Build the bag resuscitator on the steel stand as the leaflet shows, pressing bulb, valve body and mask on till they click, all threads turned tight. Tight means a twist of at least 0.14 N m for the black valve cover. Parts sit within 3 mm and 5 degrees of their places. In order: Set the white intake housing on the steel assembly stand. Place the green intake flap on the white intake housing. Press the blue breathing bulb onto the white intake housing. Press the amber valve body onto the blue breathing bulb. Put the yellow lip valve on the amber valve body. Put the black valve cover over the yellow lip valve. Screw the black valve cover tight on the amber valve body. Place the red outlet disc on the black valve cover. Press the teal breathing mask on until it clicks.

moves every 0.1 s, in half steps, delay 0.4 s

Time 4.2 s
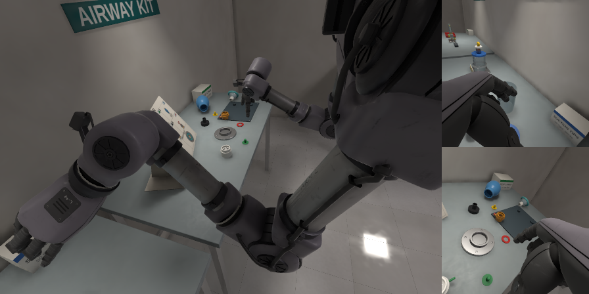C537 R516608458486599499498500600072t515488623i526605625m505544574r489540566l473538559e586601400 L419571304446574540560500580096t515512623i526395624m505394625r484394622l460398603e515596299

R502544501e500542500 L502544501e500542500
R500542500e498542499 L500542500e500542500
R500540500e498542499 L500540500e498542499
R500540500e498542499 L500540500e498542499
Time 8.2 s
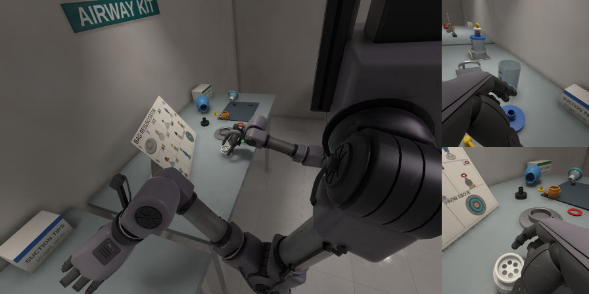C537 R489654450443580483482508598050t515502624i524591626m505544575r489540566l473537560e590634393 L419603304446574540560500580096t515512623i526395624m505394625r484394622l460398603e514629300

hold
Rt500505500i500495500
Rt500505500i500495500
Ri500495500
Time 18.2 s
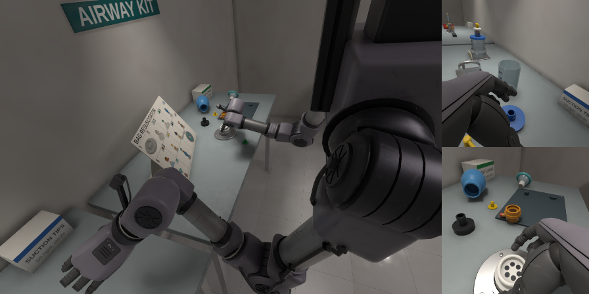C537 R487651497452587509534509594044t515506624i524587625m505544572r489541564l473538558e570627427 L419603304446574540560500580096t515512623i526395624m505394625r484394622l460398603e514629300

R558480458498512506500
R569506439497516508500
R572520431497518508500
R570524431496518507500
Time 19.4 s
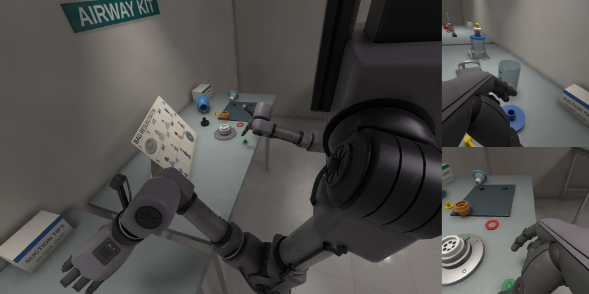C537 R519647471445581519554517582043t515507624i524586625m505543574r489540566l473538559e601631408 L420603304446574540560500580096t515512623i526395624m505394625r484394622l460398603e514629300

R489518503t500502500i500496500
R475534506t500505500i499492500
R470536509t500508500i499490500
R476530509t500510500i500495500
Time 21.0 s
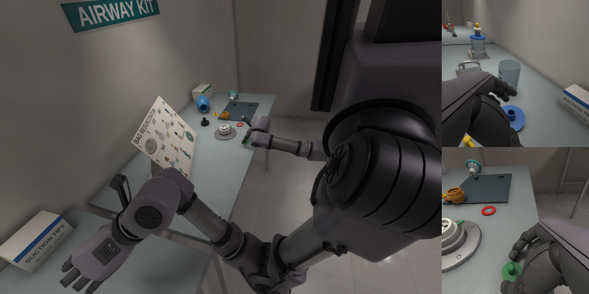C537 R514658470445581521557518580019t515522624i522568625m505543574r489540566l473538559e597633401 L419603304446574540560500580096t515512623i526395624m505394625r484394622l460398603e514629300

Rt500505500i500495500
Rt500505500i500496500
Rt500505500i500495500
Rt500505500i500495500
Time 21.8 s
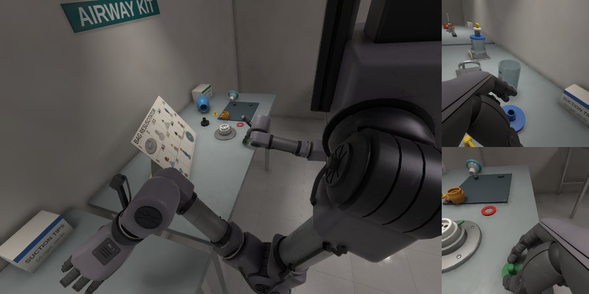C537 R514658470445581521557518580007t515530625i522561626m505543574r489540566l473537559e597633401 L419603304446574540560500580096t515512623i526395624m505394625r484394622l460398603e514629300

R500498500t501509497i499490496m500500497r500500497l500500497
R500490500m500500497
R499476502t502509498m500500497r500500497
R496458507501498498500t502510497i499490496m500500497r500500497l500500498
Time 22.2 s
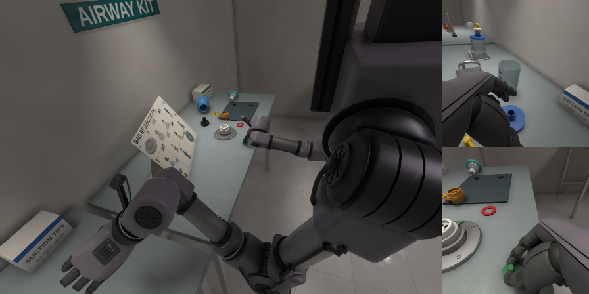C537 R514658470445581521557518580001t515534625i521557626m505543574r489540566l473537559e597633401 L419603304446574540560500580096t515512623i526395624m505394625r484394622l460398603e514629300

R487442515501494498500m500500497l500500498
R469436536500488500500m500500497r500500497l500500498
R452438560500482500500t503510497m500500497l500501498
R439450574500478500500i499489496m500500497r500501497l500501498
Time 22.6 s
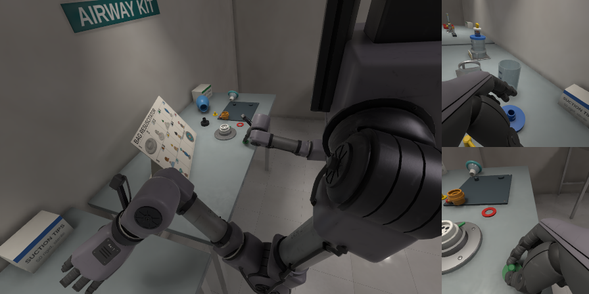C537 R514656470445581521557518580000t514535624i521556625m505543571r489540563l473537556e597633402 L420603304446574540560500580096t515512623i526395624m505394625r484394622l460398603e514629300

R433468581500478500500m500500497l500501498
R433492581500478500500
R438510576500480500500m500501498r500501498l500501499
R461512548500488500500
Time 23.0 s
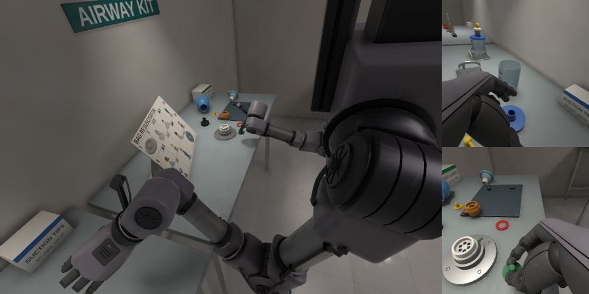C537 R508644477444581516550518585000t514536624i521556625m505544567r489541559l473537554e592631415 L420603304446574540560500580096t515512623i526395624m505394625r484394622l460398603e514629300

R486506516
Rm500501499r500501500l500501499
hold
hold
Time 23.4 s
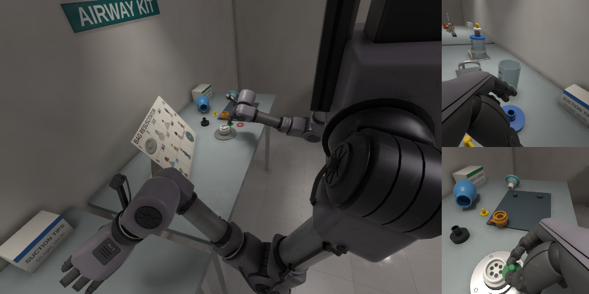C537 R493641495442581506535518592000t514536624i521556625m505544564r488542556l473539552e582625434 L419603304446574540560500580096t515512623i526395624m505394625r484394622l460398603e514629300

hold
R489504501
R480510502
R474510502
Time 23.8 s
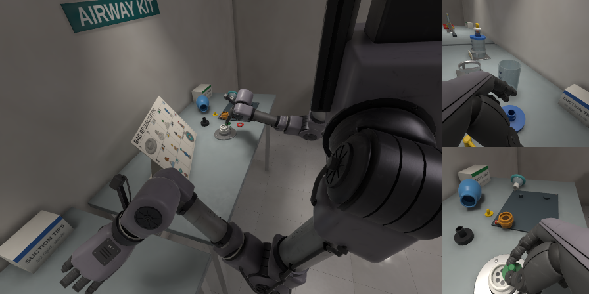C537 R493641495442581506534518592000t514536624i521556625m505545563r488543556l472540551e582625434 L420603304446574540560500580096t515512623i526395624m505394625r484394622l460398603e514629300

R476508502
R485504501
hold
hold
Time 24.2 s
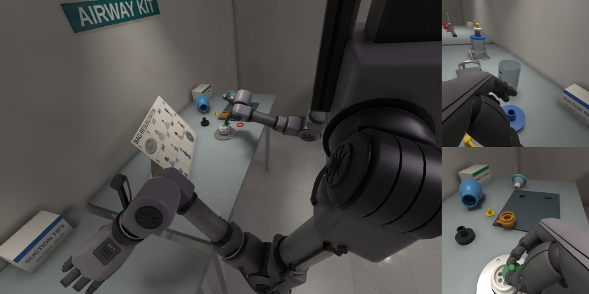C537 R491642496442581506534518592000t514536624i521556625m505545563r488543556l472540551e579625432 L420603304446574540560500580096t515512623i526395624m505394625r484394622l460398603e514629300

hold
R502508501
R502514501
R502518501
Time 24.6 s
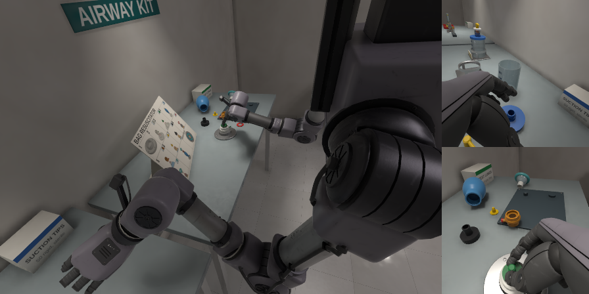C537 R487643496442581506534518592000t514536624i521556625m505545563r488543556l472540551e575626431 L419603304446574540560500580096t515512623i526395624m505394625r484394622l460398603e514629300

R500516500
R500512500
hold
Rt504510497
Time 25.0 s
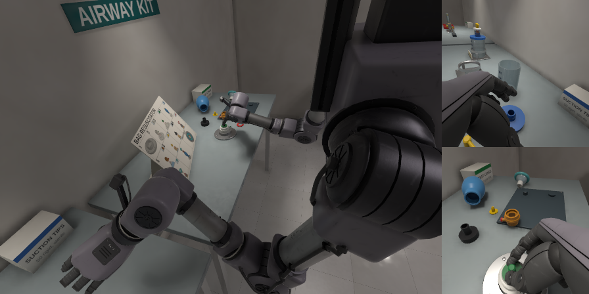C537 R488645496442581506534518592000t514536624i521556625m505545563r488543556l472540551e575626431 L419603304446574540560500580096t515512623i526395624m505394625r484394622l460398603e514629300

hold
R500500500500498500500t503507498i499492497
Rt501503499i500497499
Rt499500500i500501500
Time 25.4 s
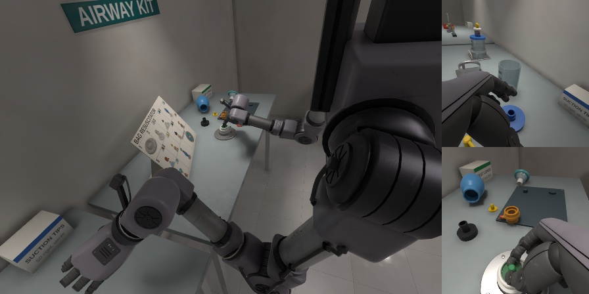C537 R488647496442581506534518592000t514536624i521556625m505545563r488543556l472540551e576626430 L419603304446574540560500580096t515512623i526395624m505394625r484394622l460398603e514629300

Rt499500500
Rt499499500i500501500
Rt500499500
Rt500497500i500503500
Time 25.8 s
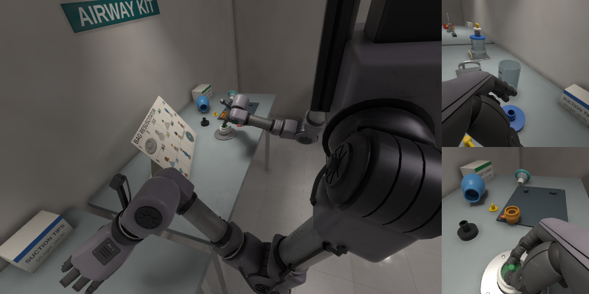C537 R488647496442581506534518592001t515535624i521556625m505545563r488543556l472540551e576626430 L420603304446574540560500580096t515512623i526395624m505394625r484394622l460398603e514629300

Rt501495500i501506500m500499503r500499503l500499502
Rm500498507r500499505l501498505
Rm500498507r500499505l501498506
Rm500499507r500499505l500499505
Rm500500505r500499505l500500504
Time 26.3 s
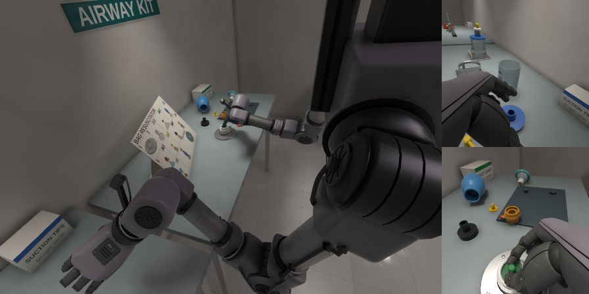C537 R488647496442581506534518592005t514532624i521559626m505545563r488543556l472540551e576626430 L419603304446574540560500580096t515512623i526395624m505394625r484394622l460398603e514629300

R500496500i500501500r500498504
R504478499
R511460499m500500501
R523450501500492500500
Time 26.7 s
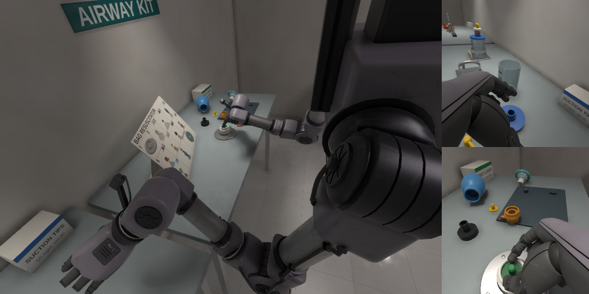C537 R488647496442581506534518592010t515529624i522563625m505543570r488542562l473538557e576626430 L419603304446574540560500580096t515512623i526395624m505394625r484394622l460398603e514629300

R533452503499482497500
R530466504500472494500
R522480503500466494500
R513490504498462493500
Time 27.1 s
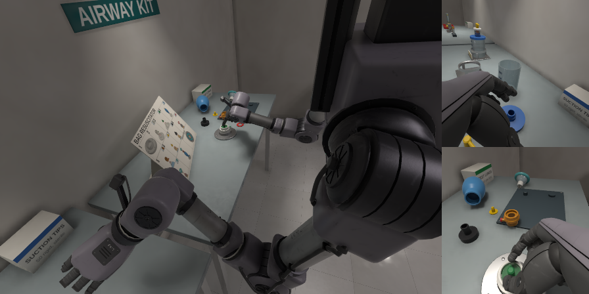C537 R489643496442581506534518592010t515529624i522564625m505543574r489540566l473538559e577626432 L419603304446574540560500580096t515512623i526395624m505394625r484394622l460398603e514629300

R513494506498460493500
R513496506500460494500
R511496506500460494500
R509498505500462494500
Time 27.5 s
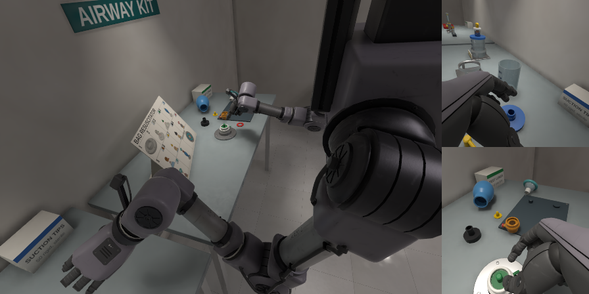C537 R495635496444583496517517597010t515529624i522564625m505543574r489540566l473538559e590618443 L420603304446574540560500580096t515512623i526395624m505394625r484394622l460398603e514629300

R508498507500462494500
R508498507500462494500
R510498508501462492500
R509500505500462494500
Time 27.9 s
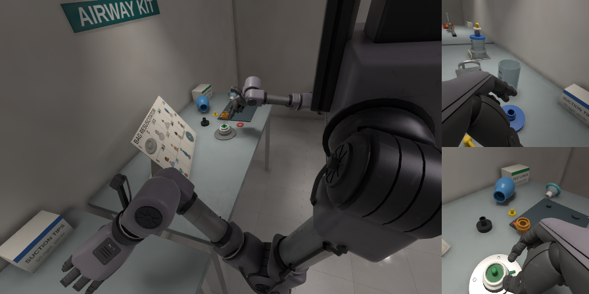C537 R497635497452586480489517598010t515529624i522564625m505543574r489540566l473538559e600606455 L420603304446574540560500580096t515512623i526395624m505394625r484394622l460398603e514629300

R509500505500460494500
R509500505502462494500
R507498504502462494500
R508498503503462497500
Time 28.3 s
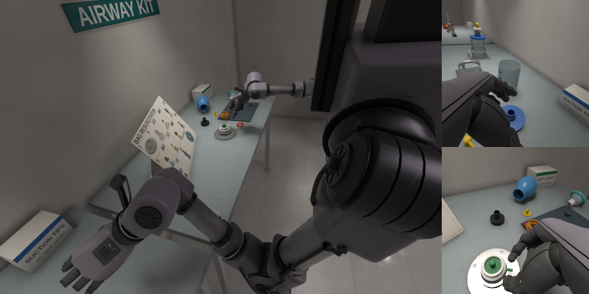C537 R500634497464588468463518591010t515529624i522564625m505543574r489540566l473538559e605593463 L420603304446574540560500580096t515512623i526395624m505394625r484394622l460398603e514629300

R509498503503460497500
R509500505505462497500
R508500503505462497500
R508498503505462497500
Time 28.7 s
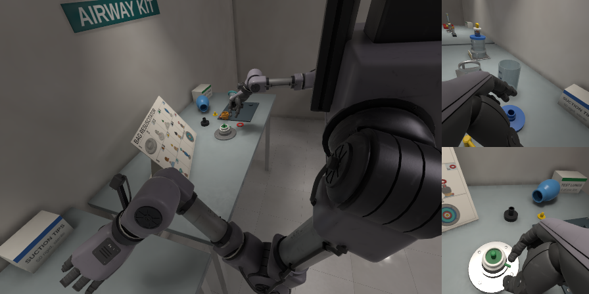C537 R502635498479589461439519577010t515529624i522564625m505543574r489540566l473538559e605587467 L420603304446574540560500580096t515512623i526395624m505394625r484394622l460398603e514629300

R509498503507460498500
R510500501508460501500
R510500501508462501500
R510498501508462501500
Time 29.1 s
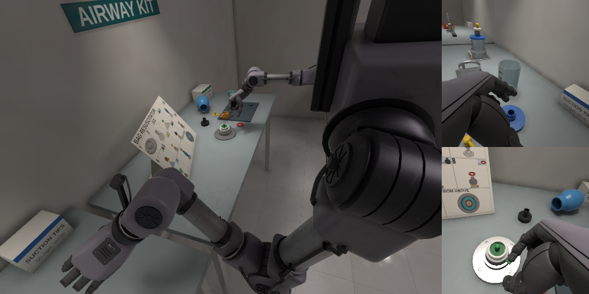C537 R504634499492591459420518558010t515529624i522564625m505543574r489540566l473538559e603585469 L420603304446574540560500580096t515512623i526395624m505394625r484394622l460398603e514629300

R510498501508462503500
R510498501508462503500
R510498501509462503500
R510500501509462505500
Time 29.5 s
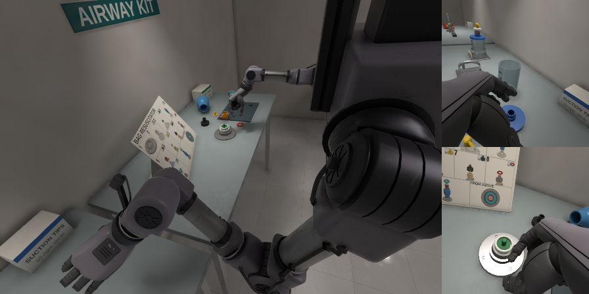C537 R507634499503593464407516533010t515529624i522564625m505543574r489540566l473538559e600585469 L420603304446574540560500580096t515512623i526395624m505394625r484394622l460398603e514629300

R510500501509462505500
R510498501509462505500
R511498499509462505500
R512498502509462505500
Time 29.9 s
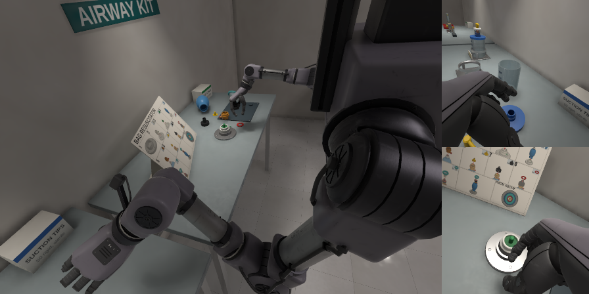C537 R509634500510595472401513507010t515529624i522564625m505543574r489540566l473538559e597586470 L419603304446574540560500580096t515512623i526395624m505394625r484394622l460398603e514629300

R512498502509462503500
R510498501509462503500
R511500499509462505500
R511500499507464504500
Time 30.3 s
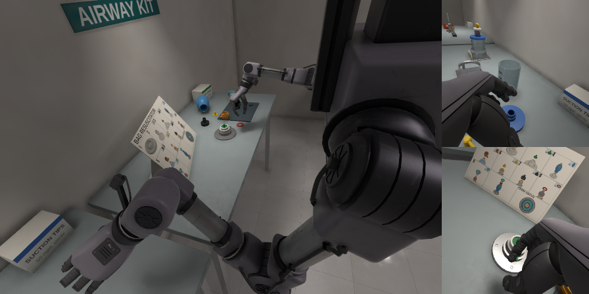C537 R511634500513597482403509479010t515529624i522564625m505543574r489540566l473538559e594587470 L419603304446574540560500580096t515512623i526395624m505394625r484394622l460398603e514629300

R513500500509462505500
R512498502509462505500
R512498502509462503500
R512498502509464503500
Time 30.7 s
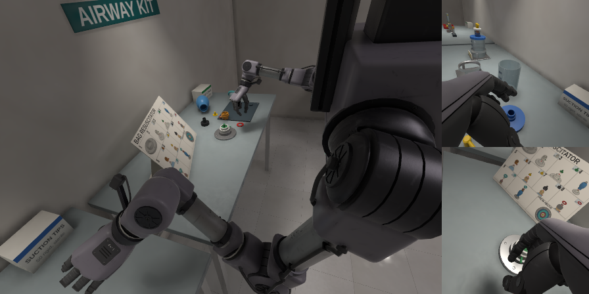C537 R514634501513599492412508454010t515529624i522564625m505543574r489540566l473538559e592587470 L419603304446574540560500580096t515512623i526395624m505394625r484394622l460398603e514629300

R513498500509462505500
R513500500509462505500
R511500499507466504500
R506500500504478501500
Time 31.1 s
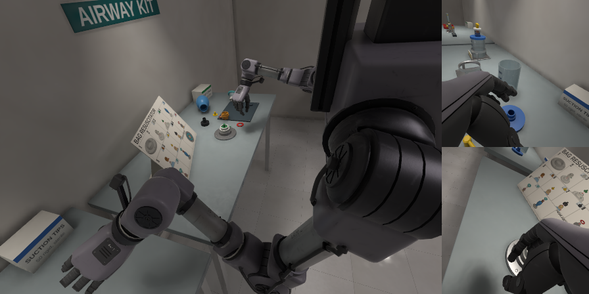C537 R516633502511599502428509431010t515529624i522564625m505543574r489540566l473538559e589588470 L420603304446574540560500580096t515512623i526395624m505394625r484394622l460398603e514629300

hold
hold
hold
R506500500504486501500
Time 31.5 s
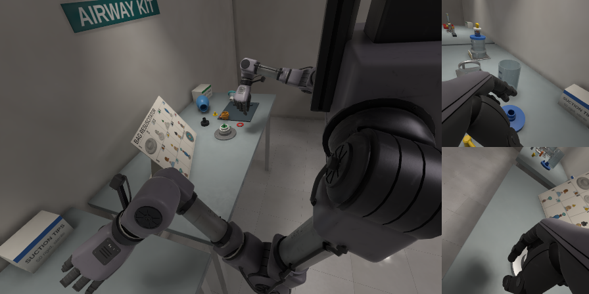C537 R519633502505599511449512415010t515529624i522564625m505543574r489540566l473538559e589588470 L420603304446574540560500580096t515512623i526395624m505394625r484394622l460398603e514629300

R512498502507470504500
R514498503509462505500
R514500503509462505500
R513500500509462505500
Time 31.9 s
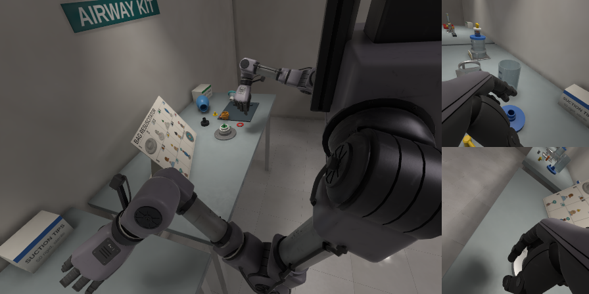C537 R519633502505599511452512413010t515529624i522564625m505543574r489540566l473538559e588589470 L419603304446574540560500580096t515512623i526395624m505394625r484394622l460398603e514629300

R513500500509462505500
R512500502509462505500
R514500503509462503500
R514498503509464503500
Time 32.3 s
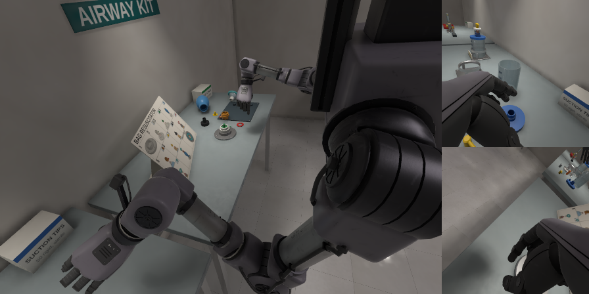C537 R522633503496598518478517404010t515529624i522564625m505543574r489540566l473538559e589589470 L419603304446574540560500580096t515512623i526395624m505394625r484394622l460398603e514629300

R514500503509464505500
R514500503509462505500
R514498503509462505500
R514500503509462505500
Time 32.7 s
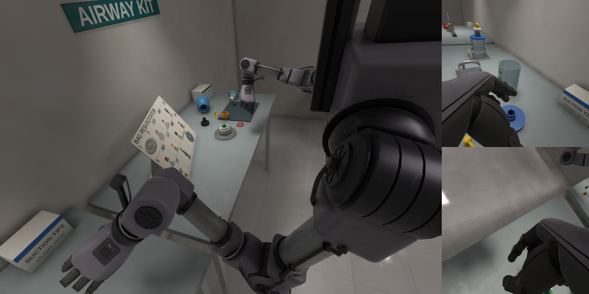C537 R524633503488597523501523403010t515529624i522564625m505543574r489540566l473538559e590588470 L419603304446574540560500580096t515512623i526395624m505394625r484394622l460398603e514629300

R514500503509464505500
R514500503509464505500
R511500504509464505500
R511498504509462503500
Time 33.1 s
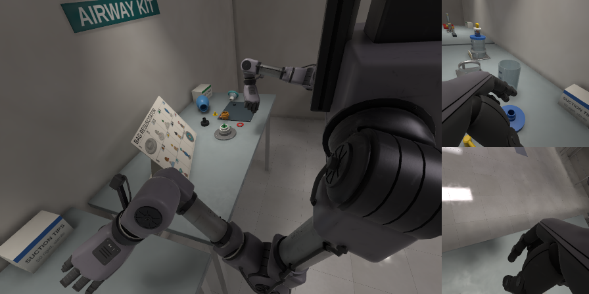C537 R526633504478594524527530408010t515529624i522564625m505543574r489540566l473538559e593586470 L419603304446574540560500580096t515512623i526395624m505394625r484394622l460398603e514629300

R511498504508464503500
R508500501503478503500
hold
hold
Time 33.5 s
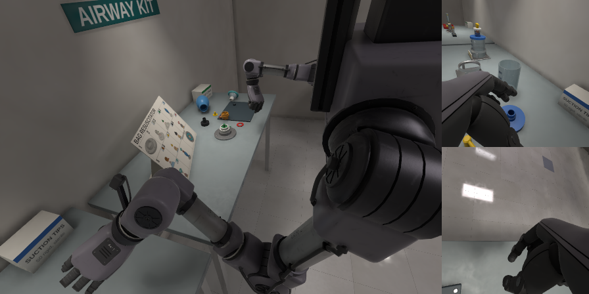C537 R529633504468592523549537421010t515529624i522564625m505543574r489540566l473538559e598582471 L420603304446574540560500580096t515512623i526395624m505394625r484394622l460398603e514629300

hold
hold
Rt500493502i501511501m500502505r500500502
Rt499471502i503535498m500514525r500501513l500499507
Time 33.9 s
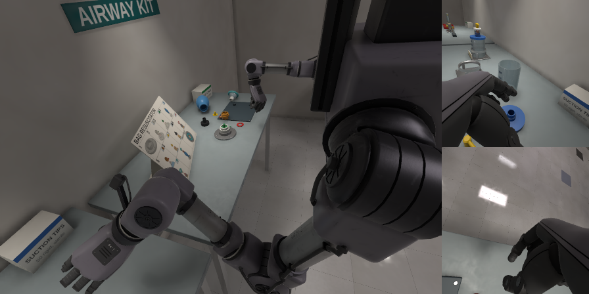C537 R530632505462590520561541432010t515529624i522564625m505543574r489540566l473538559e601578472 L420603304446574540560500580096t515512623i526395624m505394625r484394622l460398603e514629300

Rt500449493i505553488m500549539r499525541l499507530
Rt501445484i506554480m500573530r494571543l492543545
Rt501460480m500570509r492588521l483584519
Ri502518488m500543494r494564499l484577496
Rm500523491r497532488
